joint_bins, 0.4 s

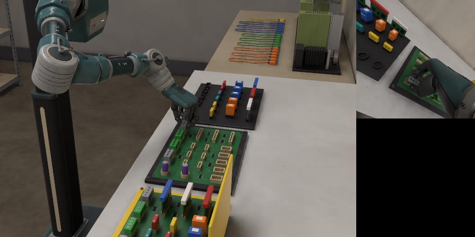R joints 60 63 -85 126 30 -64 74, 468 -167 46, 0 3 -100, 100 3 0, 13, tips 15 31 124, 23 59 125, 6 59 125, -10 42 56, -22 42 51. Torso joints 770. Base. Camera 792 -1431 697, -24 87 -44, 96 26 0

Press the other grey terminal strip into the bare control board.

127 128 128 128 127 129 128 1 129 141 120 127 122 125 128 122 125 128 128 128 128 128 128 128 128 128 128
